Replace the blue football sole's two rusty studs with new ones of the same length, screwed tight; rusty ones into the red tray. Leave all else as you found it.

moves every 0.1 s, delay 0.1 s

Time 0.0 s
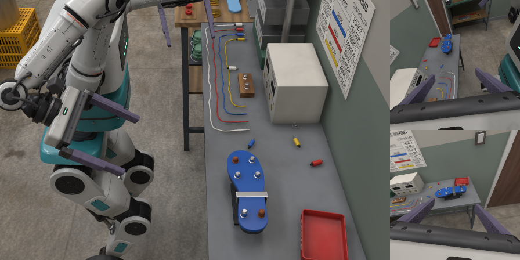C543 R465671416583555501484525405128e456598462 L498676534520566427402512483128e479685636

hold
R500497500 L500497500
R500491500e500491500 L500491500e500491500
R500483500e500482499 L500483500e499483500
R500477500e500478500 L500477500e500477500
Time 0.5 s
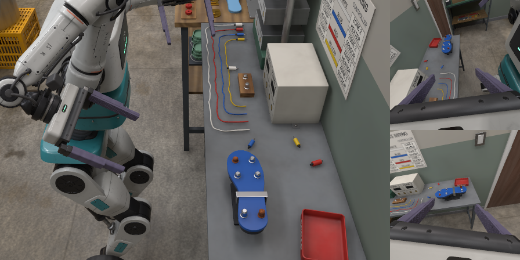C543 R465667416583555501484525405128e456597462 L499672534520566427402511483128e479683635

R500474500e501479503 L500474500e502475499
R500476500e500479502 L500476500e502477499
R500479500e500479500 L500479500e500479500
R500480500e500479499 L500480500e500480500
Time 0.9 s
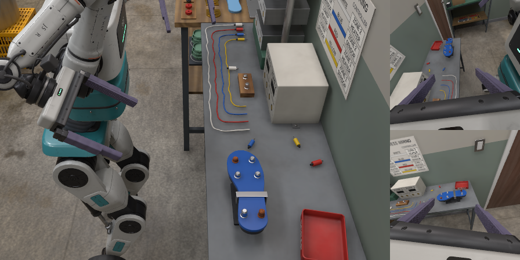C543 R465657416583555501484525404128e456587463 L498662534520566427402511483128e480673635

R500482500e499479498 L500482500e499481501
R500488500e499481496 L500488500e497486502
R500496500
hold
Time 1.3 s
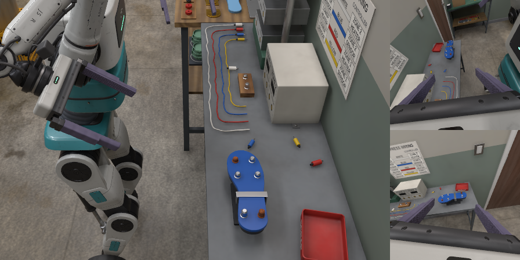C543 R465650416583555501484525405128e456578462 L498655534520566427402512483128e479665635

hold
hold
hold
B503500501
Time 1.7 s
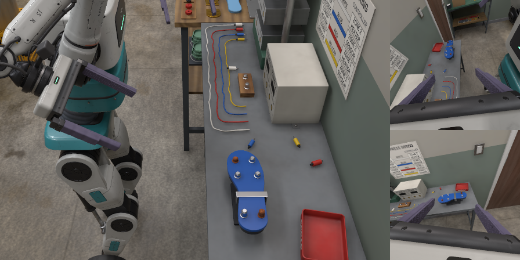C543 R465651416583555501484525405128e456578462 L498656534520566427402512483128e479665636

B514500505
B529500511
B541501515
B543501516
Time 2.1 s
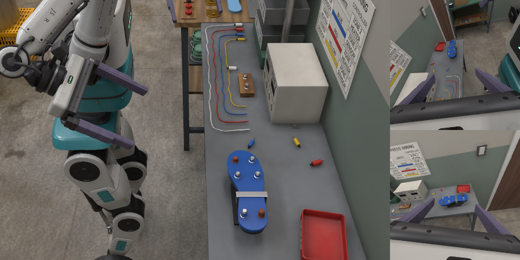C543 R475650417584555503486525404128e463578463 L506655536522566428403512481128e483665637

B535500512
B518500507
hold
hold
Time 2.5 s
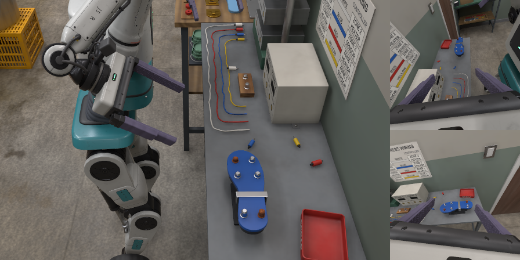C543 R492651420583556505489525404128e480578465 L519656540524566429403511478128e494665640

hold
hold
hold
hold
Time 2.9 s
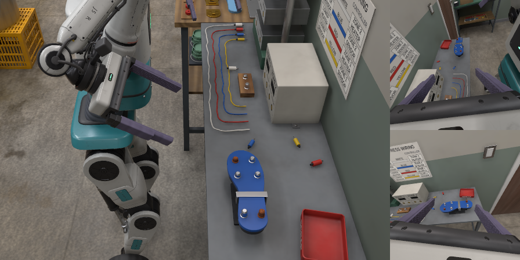C543 R491651420583555505489525404128e479578465 L518656540524566429403511478128e493665640

hold
hold
R499501499500501501500
R497502498500502502500
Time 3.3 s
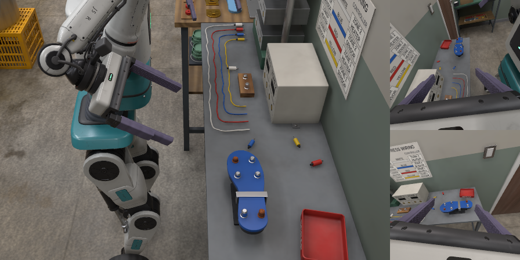C543 R490651420583555505489525404128e479578465 L518656540524566429403512478128e493665640

R495503496501502503500e507503497
R493505494501503505500e510505494
R491506493501504506500e512506494
R489506493502506507500e514507494
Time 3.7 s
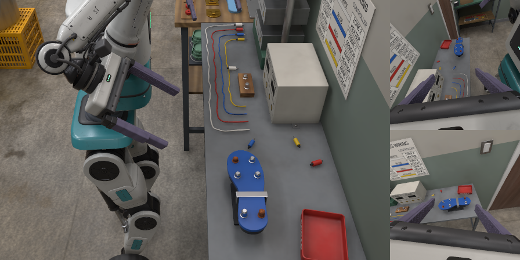C543 R488652418580560502484525405128e482579464 L518655540524566429403512478128e493665640

R487507492502507508500e516509493
R484507490502507510500e518510492
R481507489502508511500e521512491
R479506489501510512500e522515491
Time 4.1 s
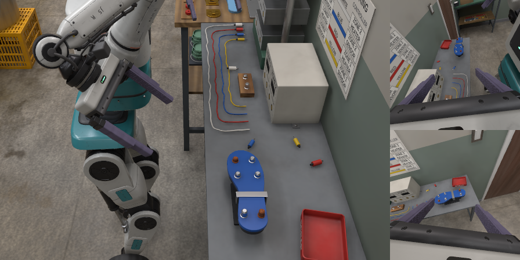C543 R481655414571570496470525408128e488583461 L518655540524566429403512478128e493665640

R477505489501511514500e523518491
R474503488501512515500e524520490
R472501489500513516500e524523487
R470498490500514517500e525525487
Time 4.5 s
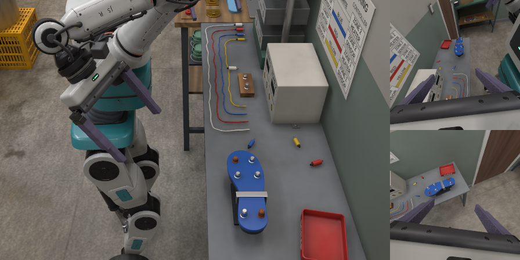C543 R471657409553584486450518415128e498590457 L518656540524566429403512478128e493665640

R469494491499515518500e524528486
R467491492498516519500e523531485
R467486494497517521500e522535484
R468481496496518522500e521538483
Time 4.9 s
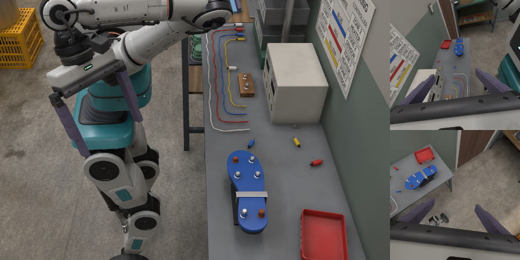C543 R457654406523594475429499430128e508602450 L518656540524566429403512478128e493665640

R470476499495518522500e518539482
R473471502494518523500e515541482
R477466504492519524500e512543482
R483461508490520525500e508545480
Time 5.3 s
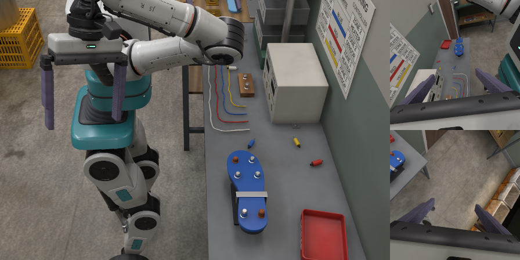C543 R444642406482592466418467453128e516619443 L518656540524566429403512478128e493665640

R489458511488520525500e505546480
R497456514486519526500e501547480
R505455518484518527500e496546479
R514455522483518528500e492548478
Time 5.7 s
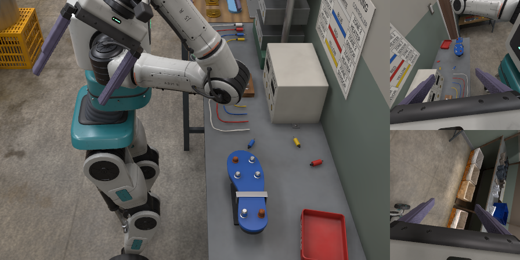C543 R441623411439569462430430487128e519640434 L518655540524566429403512478128e493665640

R523458525481517528500e487546477
R533463527479516529500e482543477
R541469529478514529500e480541479
R549477530477513529500e477537480
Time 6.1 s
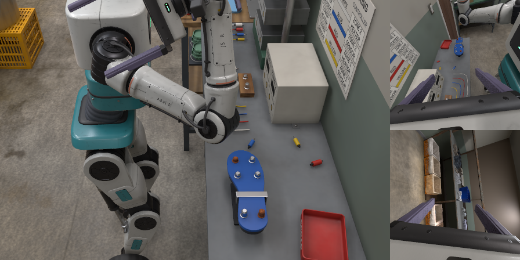C543 R453606422408523467468409526128e513660425 L518655540524566429403512478128e493664640

R555486531475511530500e473535480
R559497532474509531500e469531479
R562510534472507532500e466525478
R563524538468505532500e464520478
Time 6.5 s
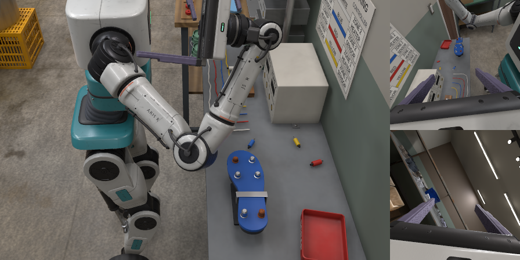C543 R478601436407468483515423562128e502675416 L518655540524566429403512478128e493664640

R559540547459501531500e465512478
R541551559448496524500e472500480
R514555567440490512500e484488484
R490553565439487500500e497480489
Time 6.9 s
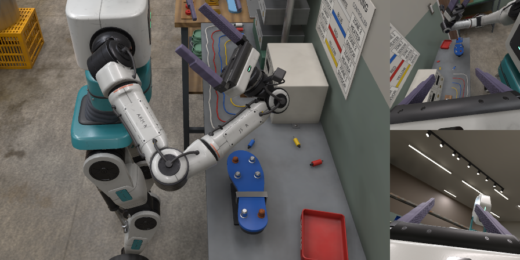C543 R499620459428434519534490593128e487681407 L518655540524566429403511478128e493665640

R478551556443489492500e503475491
R476551543447492487500e505474493
R479553531451495484500e505474494
R485555521454498482500e504475495
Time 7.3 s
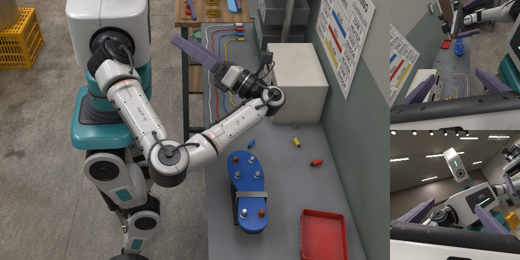C543 R491643481418472549523562575128e487671403 L518656540524566429403512478128e493665640

R493556512456501482500e502476495
R500555503459504483500e500476495
R508552495462507483500e499479496
R514548489465509483500e496482495
